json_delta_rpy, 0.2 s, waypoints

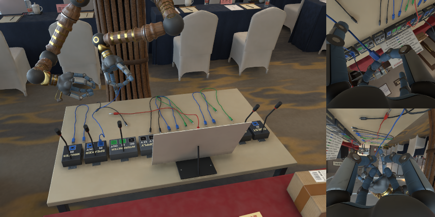R 532 -221 221, -10 90 -43, -80 18 57, 38, tips 0 -29 179, 29 0 179, 0 29 179, -29 0 178. L 586 -41 250, 61 36 -71, -51 86 0, 5, tips 0 12 160, 116 0 177, -1 -13 160, -115 0 177. Base. Camera 1773 -47 965, -79 15 -60, 19 98 0

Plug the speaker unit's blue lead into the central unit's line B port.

{"right": {"position": {"x": 0.0, "y": 0.1, "z": 0.0}, "thumb": {"thumb_x": 0.0, "thumb_y": -0.2, "thumb_z": -0.2}, "index": {"index_x": 0.6, "index_y": 0.2, "index_z": -0.4}, "middle": {"middle_x": 0.0, "middle_y": 0.3, "middle_z": -0.2}, "ring": {"ring_x": -0.1, "ring_y": 0.0, "ring_z": 0.0}}, "left": {"grip": 0.00, "thumb": {"thumb_x": 0.0, "thumb_y": -14.3, "thumb_z": -11.9}, "index": {"index_x": -0.5, "index_y": 0.0, "index_z": 0.2}, "middle": {"middle_x": 0.6, "middle_y": 21.8, "middle_z": -18.0}, "ring": {"ring_x": -0.2, "ring_y": 0.0, "ring_z": 0.5}}, "base": {"forward": 0.0, "left": -0.1, "turn_left": 0.0}}
